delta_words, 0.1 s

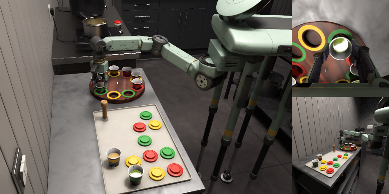R -223 779 1233, 0 100 0, -95 0 31, 51. Base. Camera 1657, 3 57 82, 100 -5 0

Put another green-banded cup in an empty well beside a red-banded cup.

R down 1 near 1 tipaway 0 close 4 B500500500
